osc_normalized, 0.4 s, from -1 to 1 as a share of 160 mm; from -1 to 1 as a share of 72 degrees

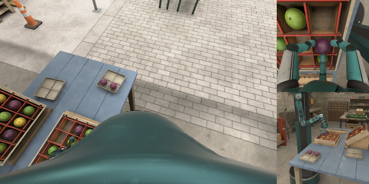R 90 331 71, 0 0 -100, -76 -64 0, 49, tips 0 -33 153, 29 17 153, -28 16 152. Base. Camera 94 -1 799, 47 -1 -88, -1 -100 0

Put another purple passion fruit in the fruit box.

[0.006, 0.000, 0.081, 0.000, 0.000, 0.000, 0.29, 0.000, 0.000, 0.000, 0.013, 0.004, 0.001, 0.000, 0.000, 0.000, 0.000, 0.000, 0.000]
